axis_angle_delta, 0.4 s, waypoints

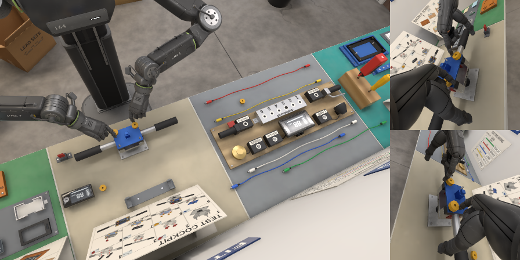R 431 -79 125, 0 0 -100, 58 81 0, 51, tips 13 0 104, 11 91 102, 5 36 62, -8 34 55, -18 33 50. L 404 72 125, 0 -1 -100, -69 72 0, 44, tips 12 0 105, 14 -76 106, 6 -37 62, -8 -34 55, -18 -33 50. Base. Camera 869 12 1015, -32 25 -92, 43 90 9

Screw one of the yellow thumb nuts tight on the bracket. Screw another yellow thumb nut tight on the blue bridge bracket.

right position: -0.2 -0.2 0.0; rotation: -0.21 0.90 0.38 0.2; gripper: 4.2; thumb: 0.0 0.2 0.0; index: 0.2 -1.6 0.3; middle: 0.0 0.0 0.0; ring: 0.0 0.0 -0.1; little: 0.0 -0.1 -0.1
left position: 0.1 0.0 0.0; rotation: 0.54 -0.20 0.82 0.3; gripper: 4.6; thumb: 0.0 0.0 0.0; index: -0.3 -0.4 -0.1; middle: 0.0 0.0 0.0; ring: 0.0 0.0 0.0; little: 0.0 0.0 0.0
base: 0.0 0.0 0.0
